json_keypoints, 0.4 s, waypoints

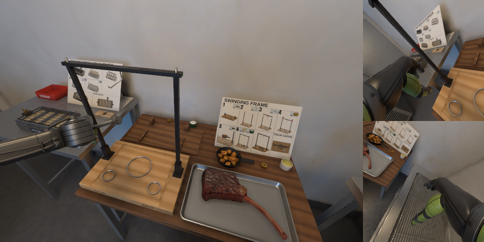R 176 -579 1151, 0 0 -100, 100 -9 0, 96, tips 15 -12 123, 21 106 124, 4 106 125, -13 107 122, -28 104 102. L 437 477 1032, 23 27 -93, -60 -71 -36, 30, tips 15 -16 124, 15 -78 125, 6 -43 74, -10 -41 66, -22 -39 60. Base. Head 16 37. Camera 102 23 1440, 77 21 -60, 27 -96 0
{"right": {"points": [175.7, -579.7, 1271.5, 118.4, -573.9, 1151.3, 233.9, -584.8, 1151.7], "thumb": [15.0, -12.1, 123.1], "index": [21.1, 105.7, 124.2], "middle": [4.0, 106.4, 125.3], "ring": [-12.5, 106.7, 121.6], "little": [-28.1, 104.4, 102.2]}, "left": {"points": [408.9, 444.8, 1144.0, 421.8, 459.5, 1022.9, 452.2, 495.4, 1041.0], "thumb": [14.9, -15.5, 124.3], "index": [15.2, -78.4, 125.3], "middle": [6.1, -43.3, 74.4], "ring": [-10.2, -40.5, 66.2], "little": [-21.5, -39.2, 60.1]}, "base": [0.0, 0.0, 0.000], "head": [0.271, 0.649]}

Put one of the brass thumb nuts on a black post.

{"right": {"points": [178.0, -580.6, 1270.1, 120.8, -574.8, 1149.9, 236.2, -585.6, 1150.3], "thumb": [14.9, -12.0, 123.1], "index": [21.1, 105.6, 124.3], "middle": [3.9, 106.3, 125.3], "ring": [-12.6, 106.7, 121.6]}, "left": {"points": [574.7, 402.4, 1084.0, 568.9, 412.9, 962.0, 591.7, 456.0, 975.0], "thumb": [15.0, -15.2, 124.3], "index": [15.2, -78.6, 125.3], "middle": [6.1, -43.3, 74.5], "ring": [-10.2, -40.5, 66.3], "little": [-21.3, -39.2, 60.2]}, "base": [-0.1, 0.0, 0.000], "head": [0.270, 0.650]}
